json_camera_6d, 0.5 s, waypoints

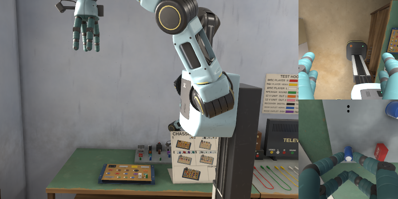R 229 392 1684, 27 95 17, -1 -17 99, 9, tips 19 -12 130, 19 13 130, -19 5 128, -19 -5 127. L -190 -162 756, -3 99 17, -4 -17 99, 112, tips 19 66 131, 19 -66 131, -19 -66 131, -19 66 131. Base. Camera 702, 3 -99 -17
{"right": {"position": [0.229, 0.392, 1.684], "rotation": [-0.964, 0.265, 0.034, -0.012, -0.170, 0.985], "gripper": 0.009, "thumb": [0.019, -0.012, 0.130], "index": [0.019, 0.013, 0.130], "middle": [-0.019, 0.005, 0.128], "ring": [-0.019, -0.005, 0.127]}, "left": {"position": [-0.190, -0.162, 0.756], "rotation": [-0.999, -0.023, -0.040, -0.036, -0.166, 0.985], "gripper": 0.112, "thumb": [0.019, 0.066, 0.131], "index": [0.019, -0.066, 0.131], "middle": [-0.019, -0.066, 0.131], "ring": [-0.019, 0.066, 0.131]}, "base": [0.000, 0.000, 0.000]}

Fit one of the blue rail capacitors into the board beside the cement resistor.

{"right": {"position": [0.220, 0.363, 1.692], "rotation": [-0.960, 0.277, -0.031, -0.081, -0.171, 0.982], "gripper": 0.000, "thumb": [0.019, 0.008, 0.119], "index": [0.019, -0.019, 0.111], "middle": [-0.019, -0.018, 0.112], "ring": [-0.019, 0.018, 0.113]}, "left": {"position": [-0.189, -0.162, 0.756], "rotation": [-0.999, -0.024, -0.040, -0.036, -0.167, 0.985], "gripper": 0.112, "thumb": [0.019, 0.066, 0.131], "index": [0.019, -0.066, 0.131], "middle": [-0.019, -0.066, 0.131], "ring": [-0.019, 0.066, 0.131]}, "base": [0.000, 0.000, 0.001]}
